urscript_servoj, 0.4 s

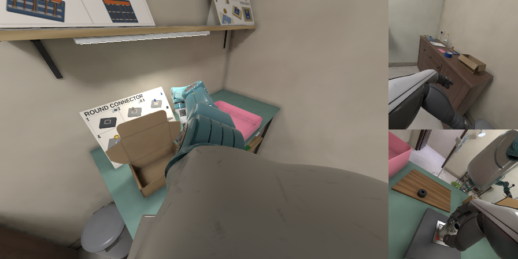R joints 31 83 -53 33 -59 104 13, 184 -678 61, 0 0 -100, -34 94 0, 24, tips 14 27 124, 25 66 125, 6 67 124. L joints -11 17 8 144 33 -63 65, 415 194 145, 37 -77 -52, -86 -50 11, 96, tips 15 12 123, 21 -106 124, 4 -106 125. Torso joints 278. Base. Head -86 39. Camera 86 -85 563, 6 -77 -63, -100 -8 0
servoj([0.5429, 1.4540, -0.9336, 0.5828, -1.0221, 1.8217, 0.2197]) # right
rq_move(190) # right
set_thumb([0.014, 0.027, 0.124]) # right
set_index([0.025, 0.066, 0.125]) # right
set_middle([0.006, 0.067, 0.124]) # right
servoj([-0.1995, 0.2920, 0.1433, 2.5098, 0.5680, -1.0989, 1.1380]) # left
rq_move(0) # left
set_thumb([0.015, 0.012, 0.123]) # left
set_index([0.021, -0.106, 0.124]) # left
set_middle([0.004, -0.106, 0.125]) # left
set_torso([0.278])
set_base([0.000, 0.000, 0.0000])
set_head([-1.4931, 0.6872])

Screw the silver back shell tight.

servoj([0.0848, 1.6336, -1.0912, 0.7247, -0.0663, 1.4800, 0.6225]) # right
rq_move(229) # right
set_thumb([0.017, 0.048, 0.118]) # right
set_index([0.023, 0.054, 0.122]) # right
set_middle([0.006, 0.057, 0.121]) # right
servoj([-0.1964, 0.2912, 0.1408, 2.5093, 0.5648, -1.1014, 1.1392]) # left
